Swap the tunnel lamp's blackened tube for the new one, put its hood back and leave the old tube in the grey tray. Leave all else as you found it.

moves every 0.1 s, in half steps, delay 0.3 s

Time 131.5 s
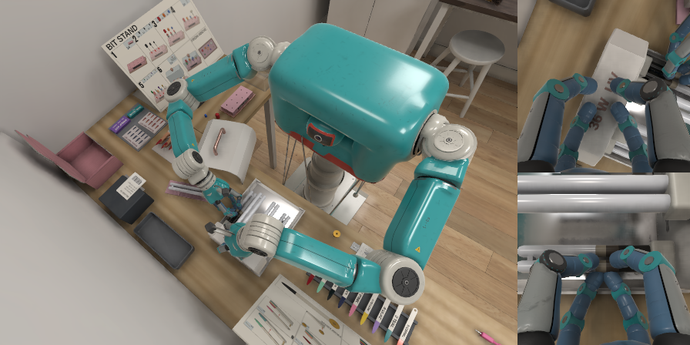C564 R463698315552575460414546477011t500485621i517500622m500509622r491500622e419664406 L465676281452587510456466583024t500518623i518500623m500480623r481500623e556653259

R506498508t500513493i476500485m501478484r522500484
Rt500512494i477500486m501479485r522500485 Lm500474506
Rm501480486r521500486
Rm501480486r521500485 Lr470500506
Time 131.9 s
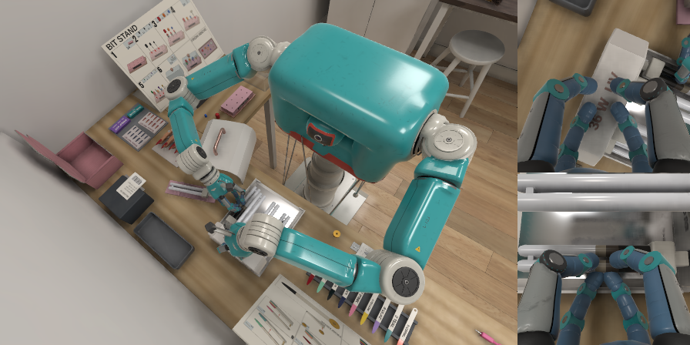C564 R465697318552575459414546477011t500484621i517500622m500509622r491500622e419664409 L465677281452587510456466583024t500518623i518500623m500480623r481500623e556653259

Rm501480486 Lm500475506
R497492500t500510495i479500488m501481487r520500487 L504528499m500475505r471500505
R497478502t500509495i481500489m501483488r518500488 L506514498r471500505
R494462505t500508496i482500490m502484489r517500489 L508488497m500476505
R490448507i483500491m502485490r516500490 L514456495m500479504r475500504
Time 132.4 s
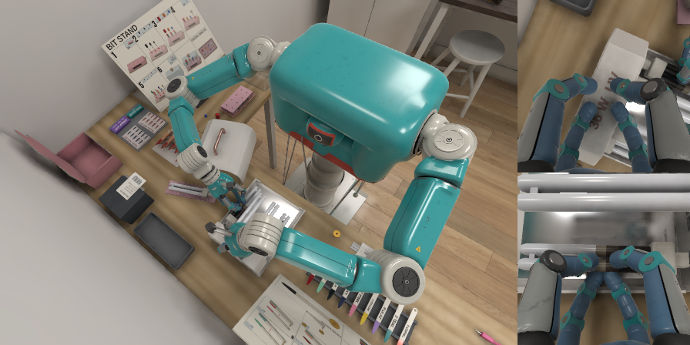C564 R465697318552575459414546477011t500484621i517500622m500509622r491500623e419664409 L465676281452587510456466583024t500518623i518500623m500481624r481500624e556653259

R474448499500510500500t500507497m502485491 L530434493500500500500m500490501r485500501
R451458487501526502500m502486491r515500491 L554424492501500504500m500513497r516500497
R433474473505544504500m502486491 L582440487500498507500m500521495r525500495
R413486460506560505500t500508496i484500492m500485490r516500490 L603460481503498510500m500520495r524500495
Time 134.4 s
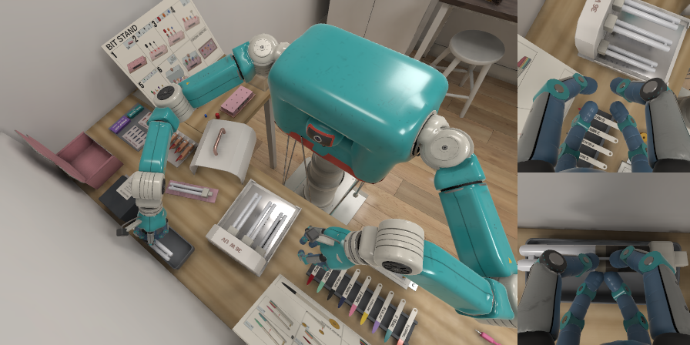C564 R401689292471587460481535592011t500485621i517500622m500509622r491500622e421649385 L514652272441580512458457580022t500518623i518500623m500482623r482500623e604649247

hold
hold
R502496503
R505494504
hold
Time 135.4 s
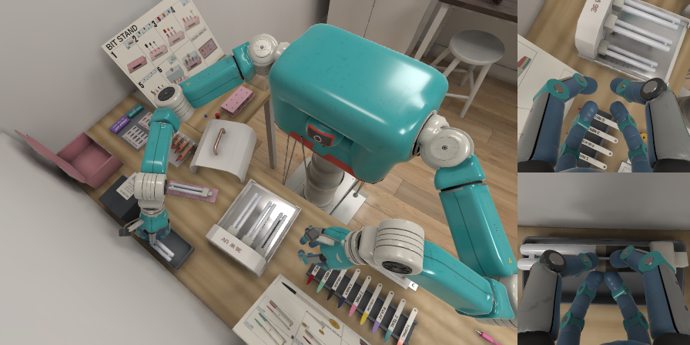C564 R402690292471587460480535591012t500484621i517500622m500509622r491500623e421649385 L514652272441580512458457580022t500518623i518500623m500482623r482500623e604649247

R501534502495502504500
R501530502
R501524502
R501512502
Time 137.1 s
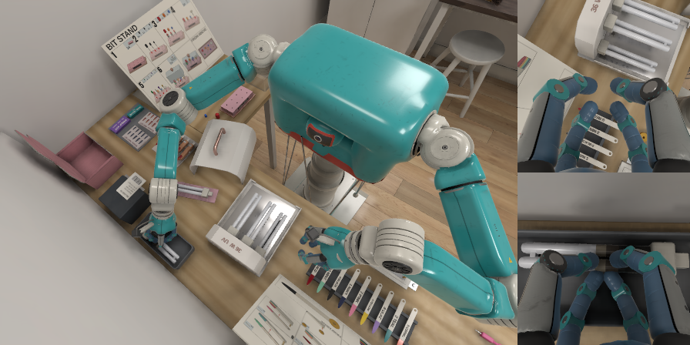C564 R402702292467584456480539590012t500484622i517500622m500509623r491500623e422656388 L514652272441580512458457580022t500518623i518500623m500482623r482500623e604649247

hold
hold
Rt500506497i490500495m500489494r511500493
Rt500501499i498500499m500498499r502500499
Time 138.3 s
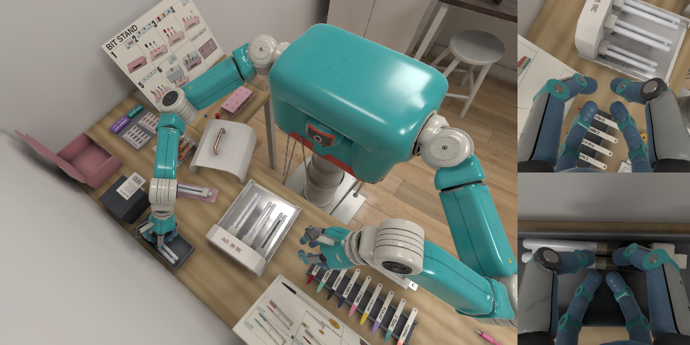C564 R402701292467584456480539590026t500478622i522500622m500518622r482500622e422656388 L514652272441580512458457580022t500518623i518500623m500482623r482500623e604649247

R501496502m500500501r493500501
R504484505r495500501
R507466510
R511444519m500499500r503500501
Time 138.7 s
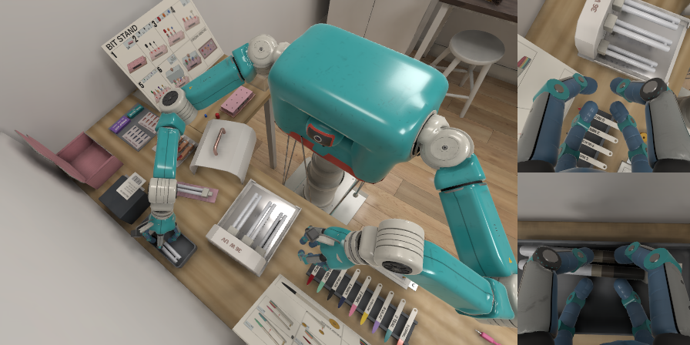C564 R402701292468584457480539590034t500478623i523500623m500524623r474500622e422656388 L514652272441580512458457580022t500518623i518500623m500482623r482500623e604649247

R517438533503508498500m500499500r506500500
R521446549511528492500
R525458561518546484500
R526470565519556479500r502500500
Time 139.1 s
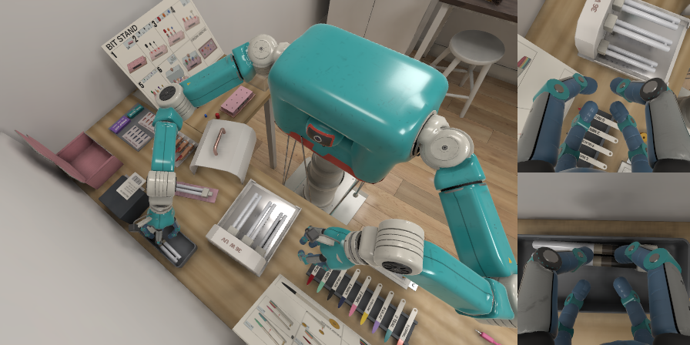C564 R404692296467585458482538591033t500477623i523500623m500524623r473500624e419651391 L514652272441580512458457580022t500518623i518500623m500482623r482500623e604649247

R523476565517562475500
R522480563515564474500
R521482562514562472500
R521482562509560471500e489472523
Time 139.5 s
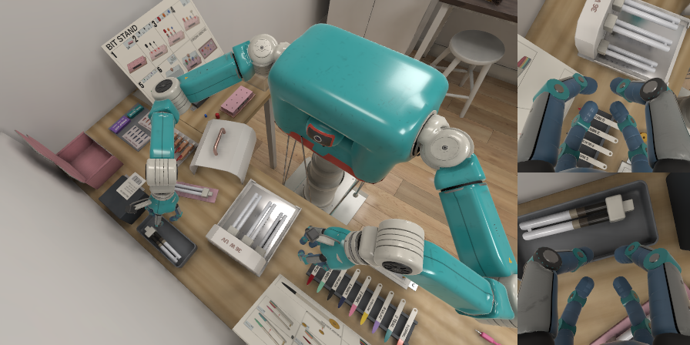C564 R410685310469593482524526594032t500477623i523500623m500523623r477500623e419647391 L514652272441580512458457580022t500518623i518500623m500482623r482500623e604649247

R521482566506560471500e484454542
R522480571501558472500e483458555
R522482563499550476500e486476555
R516486548500536483500
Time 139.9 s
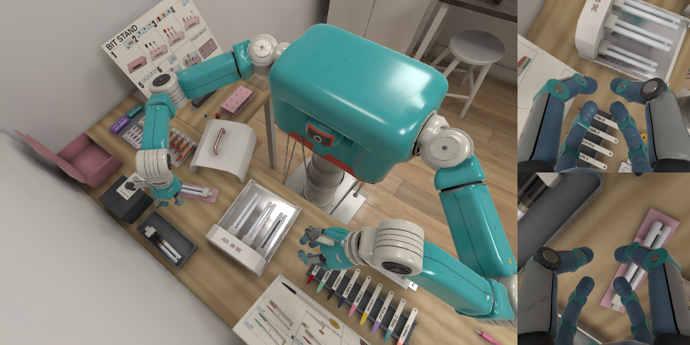C564 R415682324486599499567510573032t500477623i523500623m500523623r477500623e417641396 L514652272441580512458457580022t500518623i518500623m500482623r482500623e604649247

R510490530500520490500
R505494514499508496500
hold
R501498502
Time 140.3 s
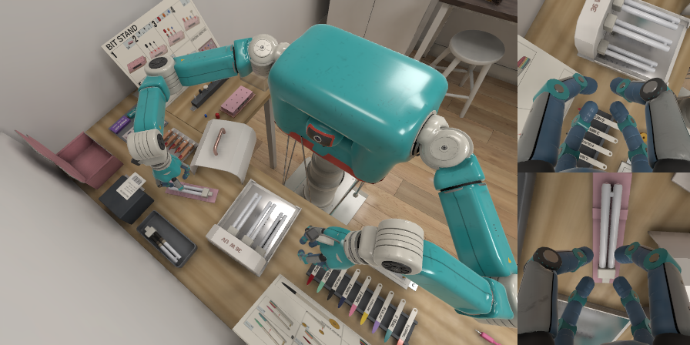C564 R419679335500600500586500551032t500477623i523500623m500523623r477500623e414638406 L514652272441580512458457580022t500518623i518500623m500482623r482500623e603649247

hold
R501502502t500493500i506500500m500506500r494500500
R500512500t500489500i510500500m500510500r490500500
R502530499
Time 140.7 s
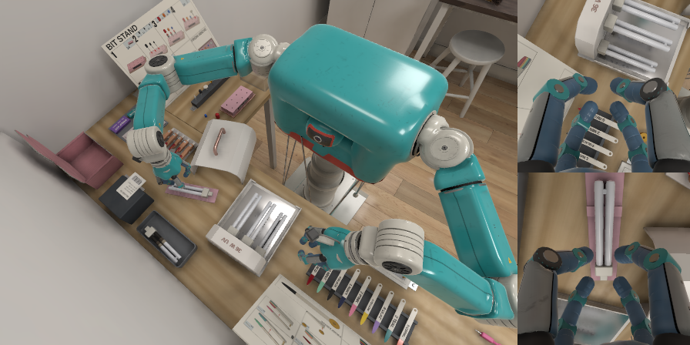C564 R419679335500600500586500551033t500477623i523500623m500523623r477500623e414638406 L514652272441580512458457580022t500518623i518500623m500482623r482500623e603649247

R503550500t500495500
R503560500499500498500
R501554502
R501542502
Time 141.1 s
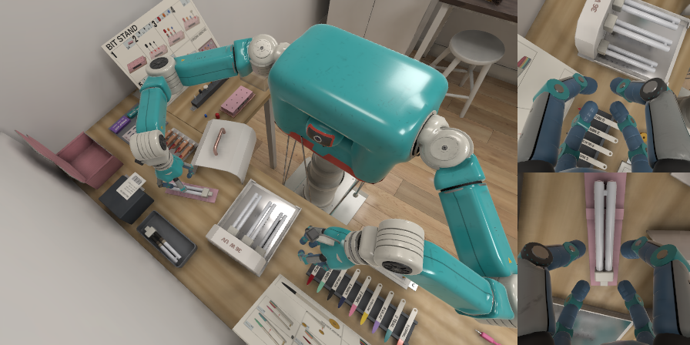C564 R419688335500600500586500551052t500467623i532500623m500532623r468500623e414642406 L514652272441580512458457580022t500518623i518500623m500482623r482500623e604649247

R501534502
R501528502
R501524502
R503518500
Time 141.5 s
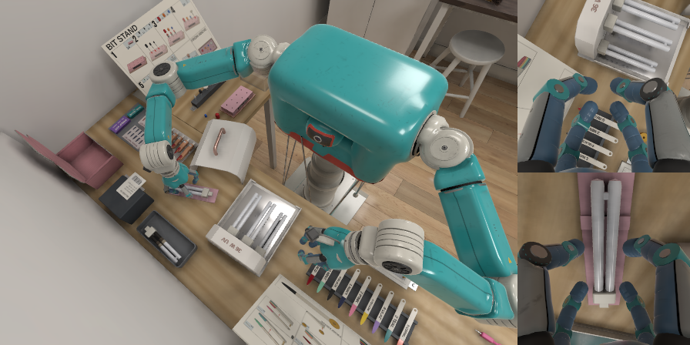C564 R419698335500600500586500551053t500467623i533500623m500533623r467500623e415647407 L514652272441580512458457580022t500518623i518500623m500482623r482500623e604649247

hold
hold
hold
hold
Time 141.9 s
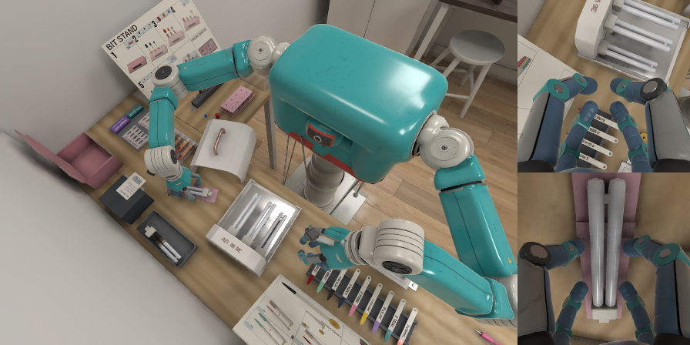C564 R419701335500600500586500551053t500467623i533500623m500533623r467500623e415649407 L514652272441580512458457580022t500518623i518500623m500482623r482500623e604649247

hold
R498496501
hold
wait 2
R501500502t500505500i494500500m500495500r505500500
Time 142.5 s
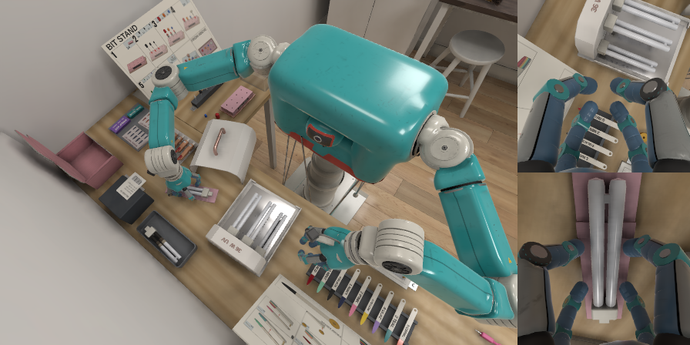C564 R419701335500600500586500551053t500467623i533500623m500533623r467500623e415649407 L514652272441580512458457580022t500518623i518500623m500482623r482500623e604649247

R502504503
Rt500505500m500495500r505500500
Rt500505500i494500500m500495500r505500500
Rt500505500i494500500m500495500r505500500
Rt500503500i497500500m500495500r505500500
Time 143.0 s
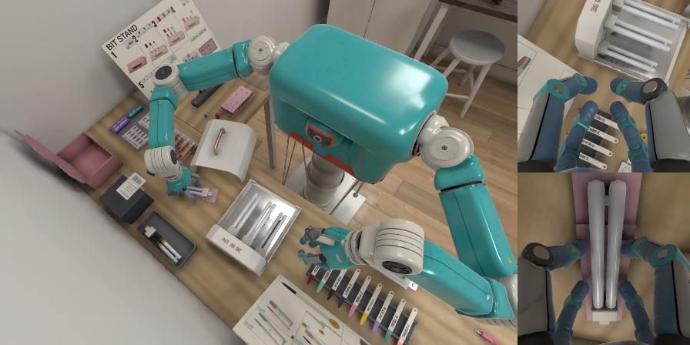C564 R419702335500600500586500551044t500472623i528500623m500529623r471500623e415649407 L514652272441580512458457580022t500518623i518500623m500482623r482500623e604649247

Rt500505498i492500497m500493497r507500497
Rt500515494i479500490m500480491r520500491
Rt500523488i468500481m500469482r531500482
Rt500524487i466500479m500467480r533500480
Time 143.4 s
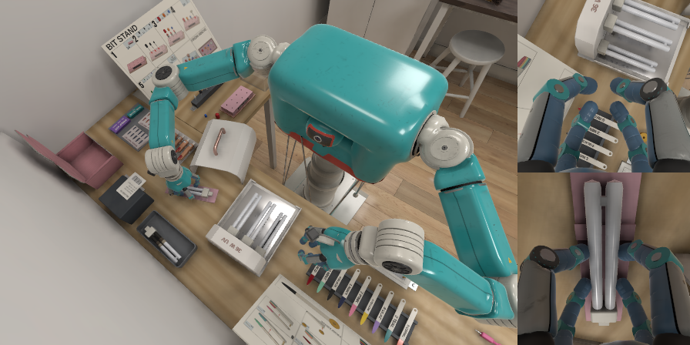C564 R419702335500600500586500551039t500474624i526500624m500526624r474500624e415649408 L514652272441580512458457580022t500518623i518500623m500482623r482500623e604649247

Rm500468481
hold
Rm500469482
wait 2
R500482500
R500466500
R503450498500498500500
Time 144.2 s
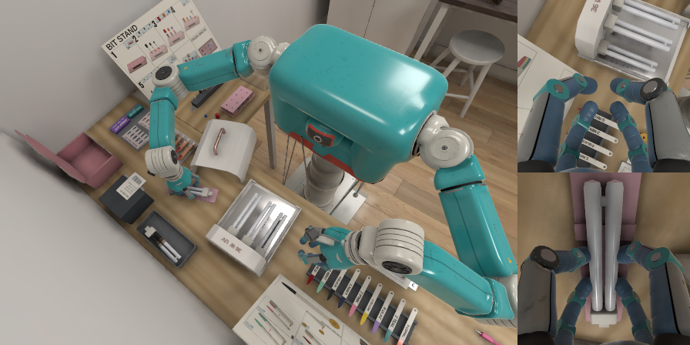C564 R419702335500600500586500551034t500476622i524500622m500524622r476500622e415649408 L514652272441580512458457580022t500518623i518500623m500482623r482500623e604649247

R508438494500490500500
R517428485500468500500
R525426477502446499500
R532434469502434499500
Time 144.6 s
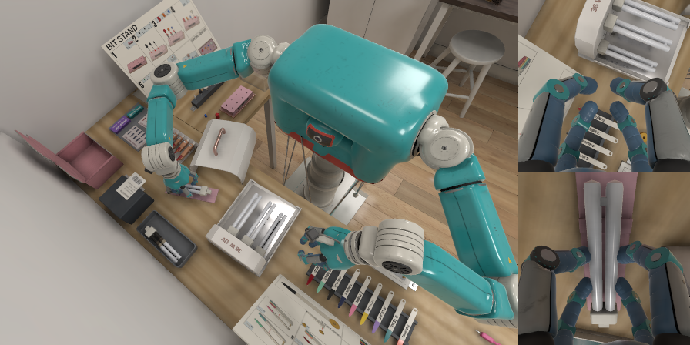C564 R419694335500600500585500553034t500476622i524500622m500524622r476500622e415645406 L514652272441580512458457580022t500518623i518500623m500482623r482500623e604649247

R534448465500432500500
R539462462499430498500e512474452
R540474460499430498500e513470453
R542482459499430498500e514478452
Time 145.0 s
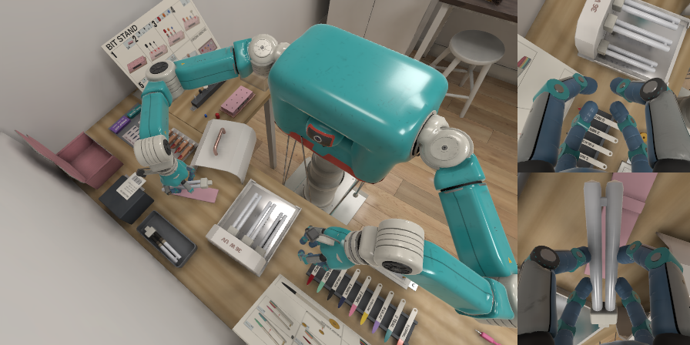C564 R426679328501600501552499586034t500476622i524500622m500524622r476500622e416639398 L514652272441580512458457580022t500518623i518500623m500482623r482500623e604649247

R542488459502430499500
R542488456500430500500
R542488459500430500500
R542488459499430498500e523484453
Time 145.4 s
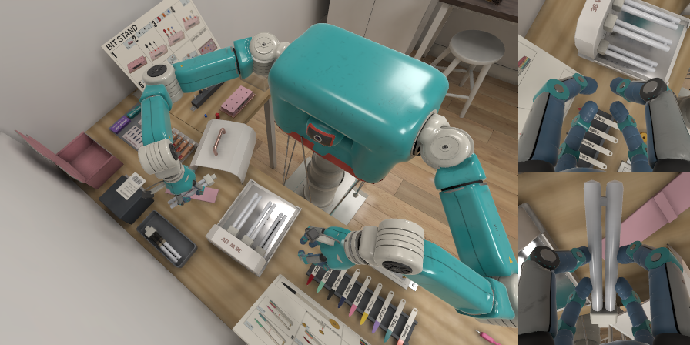C564 R434675319501600502501498600034t500476622i524500622m500524622r476500622e419634387 L514652272441580512458457580022t500518623i518500623m500482623r482500623e604649247

R541488458499430498500e526474454
R542488459500430500500
R542488459500430500500
R542490456500430500500
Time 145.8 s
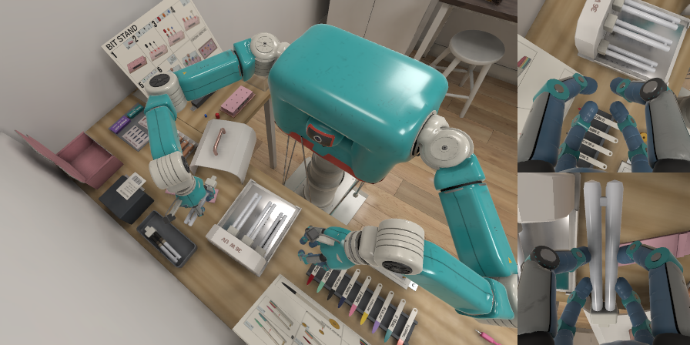C564 R443673309501600502450499587034t500476622i524500622m500524622r476500622e424631377 L514652272441580512458457580022t500518623i518500623m500482623r482500623e604649247

R544488455500430500500
R547486456500430500500
R549486452500430500500
R552488446500430500500
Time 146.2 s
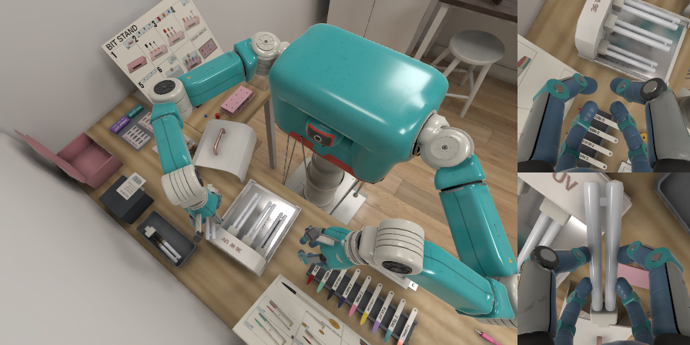C564 R451671300500600503417498555034t500476622i524500622m500524622r476500622e432629366 L514652272441580512458457580022t500518623i518500623m500482623r482500623e604649247

R554490445500432500500
R545502457500446500500
R532516469498464501500
R517524483498482501500
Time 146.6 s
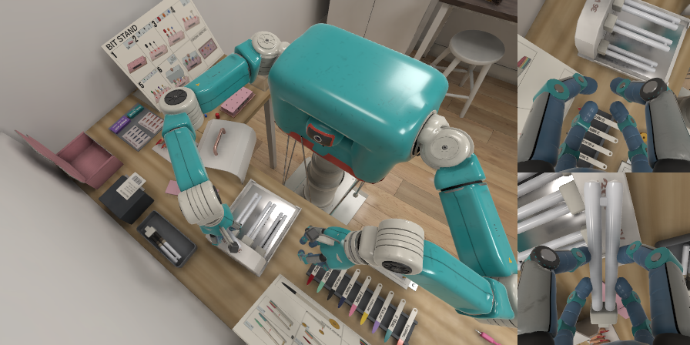C564 R462669289498600503400498505034t500476622i524500622m500524622r476500622e444627354 L514652272441580512458457580022t500518623i518500623m500482623r482500623e604649247

R510526493
R504516499
hold
hold
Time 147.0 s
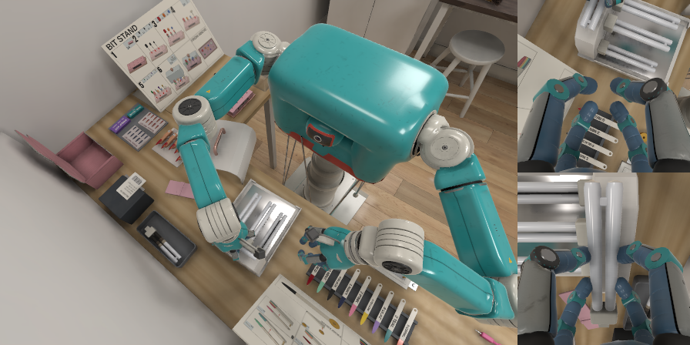C564 R468673283497600502402498482034t500476622i524500622m500524622r476500622e449629350 L514652272441580512458457580022t500518623i518500623m500482623r482500623e604649247

hold
R504500505
R506502505
R505502504
R502504503
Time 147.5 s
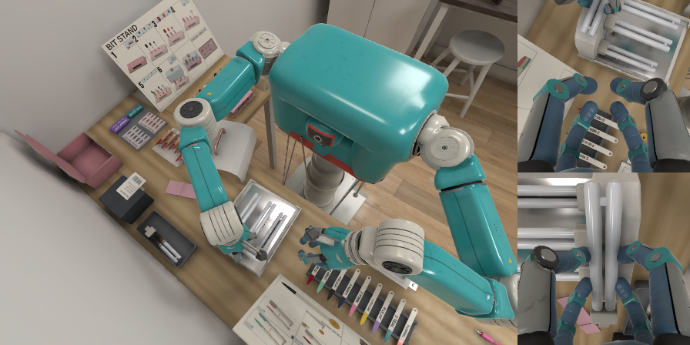C564 R468675283497600502402498482034t500476622i524500622m500524622r476500622e449629351 L514652272441580512458457580022t500518623i518500623m500482623r482500623e604649247

R501504502
R501504502
R501504502
R501504502
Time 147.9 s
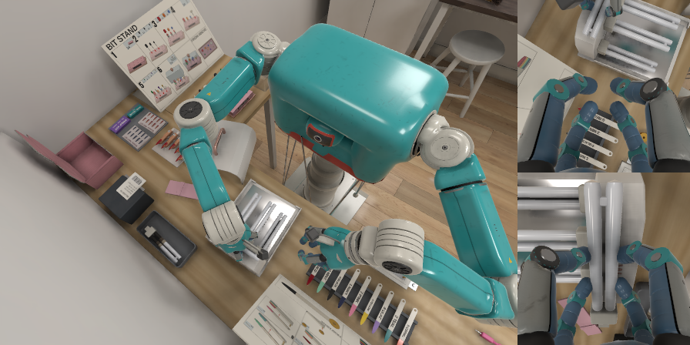C564 R469677283497600502402498482034t500476622i524500622m500524622r476500622e448630351 L514652272441580512458457580022t500518623i518500623m500482623r482500623e604649247

R501502502
R501502502
R501504502
R501504502
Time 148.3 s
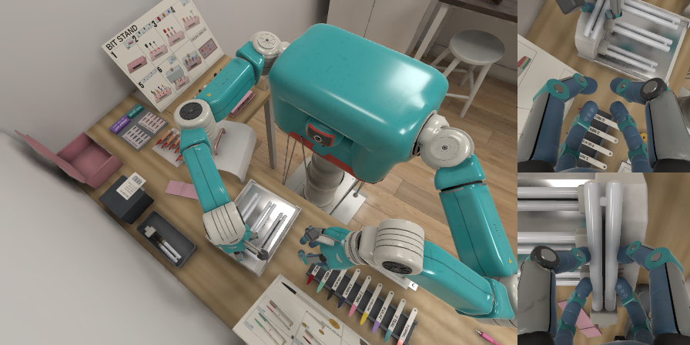C564 R469678283497600502402498482034t500476622i524500622m500524622r476500622e448631351 L514652272441580512458457580022t500518623i518500623m500482623r482500623e604649247

R501496502
Ri468499481m501469482r531499481
hold
hold
